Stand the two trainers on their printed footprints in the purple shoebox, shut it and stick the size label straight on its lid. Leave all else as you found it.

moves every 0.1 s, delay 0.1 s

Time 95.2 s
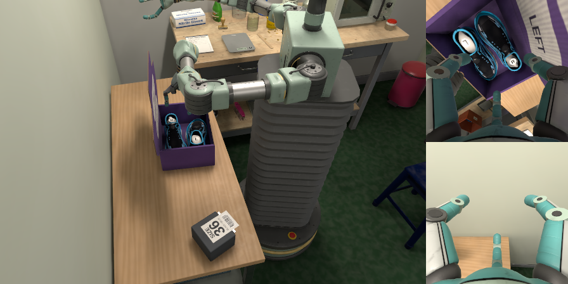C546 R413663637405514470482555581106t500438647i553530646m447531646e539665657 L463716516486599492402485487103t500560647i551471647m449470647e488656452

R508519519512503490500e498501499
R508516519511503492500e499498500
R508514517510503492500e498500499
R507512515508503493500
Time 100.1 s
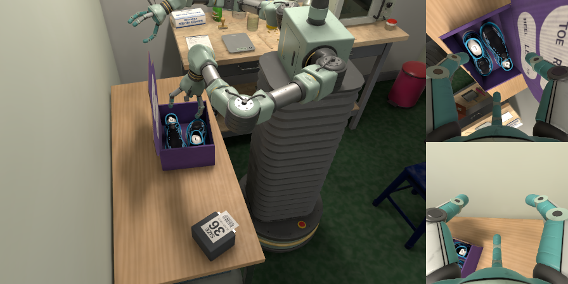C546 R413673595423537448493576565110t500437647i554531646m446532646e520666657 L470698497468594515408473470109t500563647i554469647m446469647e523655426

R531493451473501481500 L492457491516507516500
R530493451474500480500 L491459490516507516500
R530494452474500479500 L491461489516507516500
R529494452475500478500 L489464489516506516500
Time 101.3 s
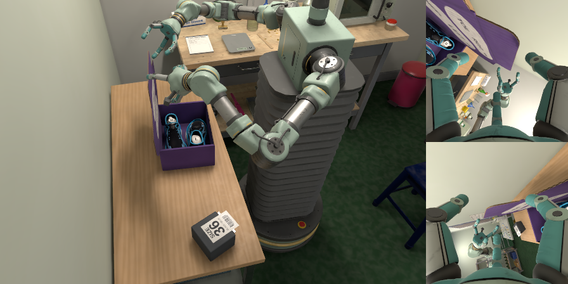C546 R439669544451531418565575489110t500437647i554531646m446532646e508676642 L452668487437540566427442465109t500563647i554469647m446468647e541677411

R506499472491500486500 L487504494507501508500
R504499485495500492500
hold
hold
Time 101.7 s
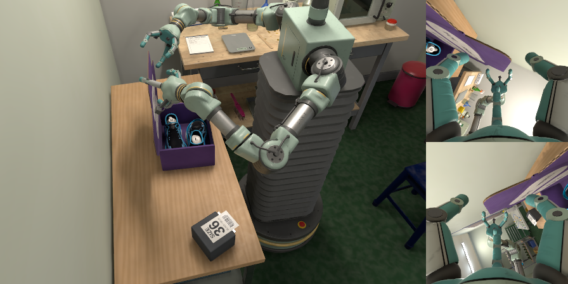C546 R441669534456530415577562482110t500437647i554531646m446532646e505678637 L448669485435529570431439461109t500563647i554469647m446468647e542682412

hold
hold
hold
hold
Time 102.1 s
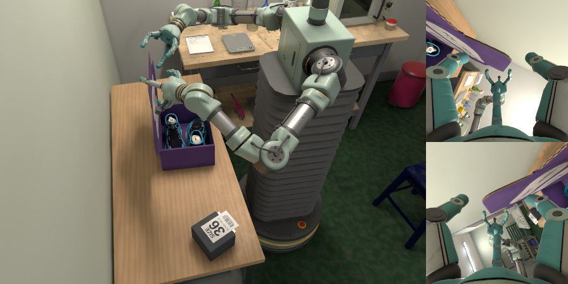C546 R441669534457530415577562482110t500437647i554531646m446532646e505678637 L448669485435529570431438461109t500563647i554469647m446468647e542682412

R501499500 L501499501
R501499501
hold
R501499501 L501498501
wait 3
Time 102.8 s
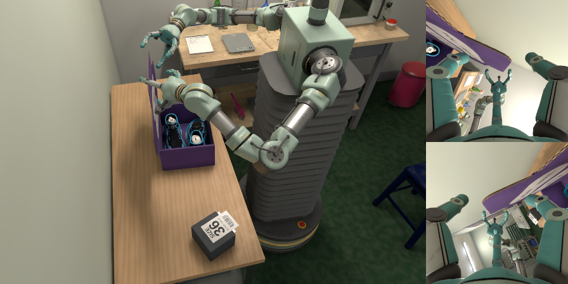C546 R441669534457530415577562482110t500437647i554531646m446532646e506678637 L447669486435529570431438461109t500563647i554469647m446468647e541682412

R498508489502498506500 L495508510496502505500
R493517478505496510500 L488517520492504508500
R486522470506496509500 L479522526492504508500
R480517472 L474518522495502503500
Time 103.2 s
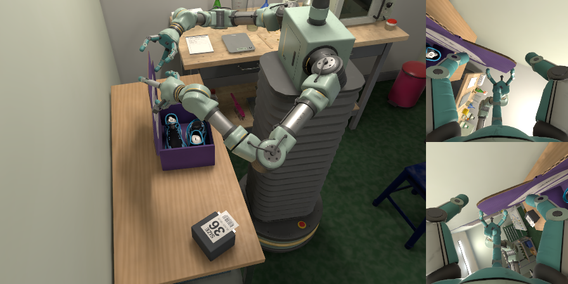C546 R438674529457530415572568488110t500437647i554531646m446532646e503680632 L444674491435530570434432468109t500563647i554469647m446468647e538684416

R477511478500501498500 L473512515500499498500
R478507484498502495500 L475508509503498495500
R482506491 L480507504
R487507497500500500500 L486507500500500500500
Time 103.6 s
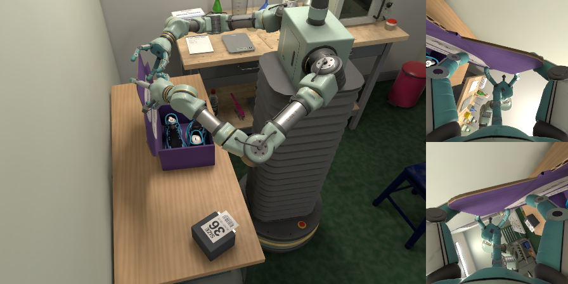C546 R430678522457531415574566487110t500437647i554532646m446532646e499681624 L434678495435531570432434467109t500564647i554469647m446468647e531685423

R495510503505497510500 L496510496492503509500
R502513509510493520500 L505513493485507516500i502500499
R509516513514490528500t500502500 L513517490479510522500
R513519515515488530500 L517519490478512525500t500496500i504501499
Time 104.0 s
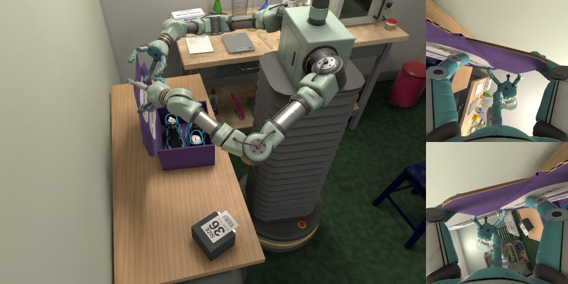C546 R430681524457530415561579498110t500434646i551533646m446532646e500682625 L434681493435531570442421481111t500567646i551468647m446468647e532685422

R516523515515487529500t500505500i505498500 L519523490478513524500t500494501i505501500
R517526514513488526500i506498500 L520526492481513522500i505501500
R518529511509489519500t500505501i506499500 L520529494486511515500t500493501
R519530508505492511500t500504501 L520530498492508508500i504500500
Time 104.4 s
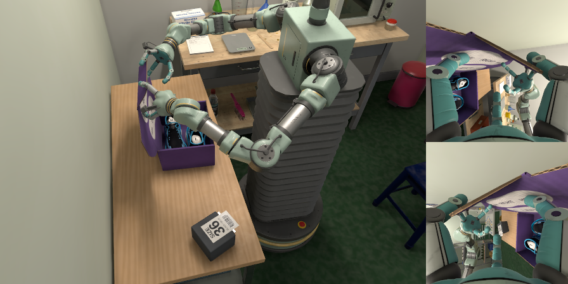C546 R434688528459531414535592517109t500436646i553530647m446532646e503683630 L439688490437531572462408506110t500564646i554470647m446468647e537688419

R518528504501496499500t500504501i505501500 L519528502499504499500i504499500
R517524500498499490500i505502500 L517525505505501491500
R514519497496502483500i502502500 L513520507509499485500i500499500
R512513497496502482500i498501500 L511514506508498484500t500495501i498499500
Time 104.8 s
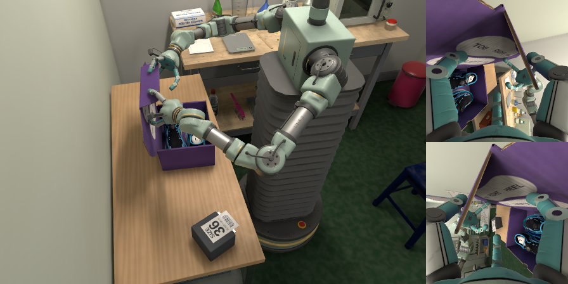C546 R440698529464532412537591518112t500436647i558531647m446532646e507689633 L446698491442532575459409507112t500564646i557469647m446468647e543693417

R511503504500500490500 L511503498502500491500
R511493516506495500500i497500500 L515493487494504499500t500495501i498500500
R510481532510493507500 L519481471488507504500
R509472546512492508500 L521473459487508504500
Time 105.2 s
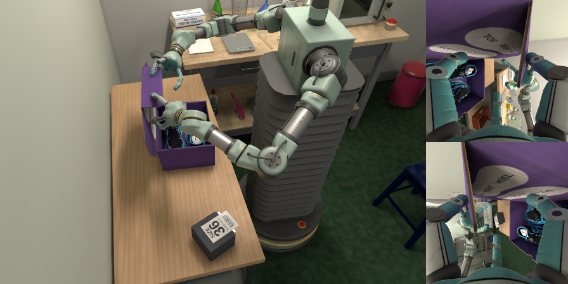C546 R443697533469537413541588523109t500438647i555532647m446532646e508686637 L450697488445537575454412511109t500562647i555468647m446468647e545690413

R505469556511495501500 L520469447489505498500
R502470560510497496500 L518471443492503494500t500498500
R502478548509497499500t500498500 L514478454491503497500t500502500
R503487531510495508500t500497500 L511487471489506504500t500503499
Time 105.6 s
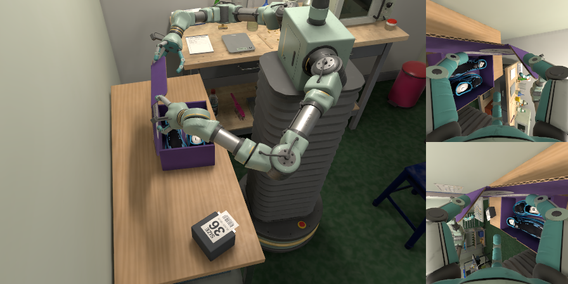C546 R444688553473548417539585536108t500440647i555532647m446532646e512675648 L456688469451548573453415524107t500559647i555468647m446468647e551678405

R505493518512491516500 L509492484484510512500t500503499
R504494516514488521500 L508494485480512517500
R502494516516486523500 L506494485478514519500t500501500
R500494515517485524500 L504495486477515519500
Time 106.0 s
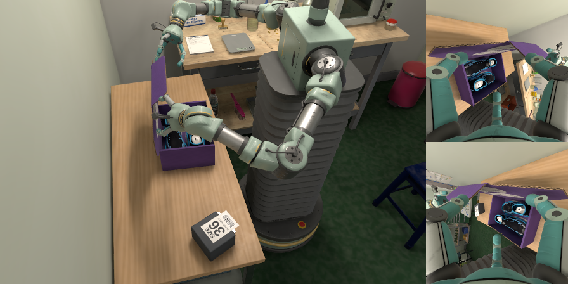C546 R445686559472555421514584553109t500438647i555532647m446532646e514670651 L459686463451555568472416547109t500562646i555468647m446468647e553673402

R497495513517484524500 L501495488478516518500
R495496511517483523500 L498496488477517518500
R492497509517483522500 L495497489478517517500
R490497507517482522500 L492497491477518517500
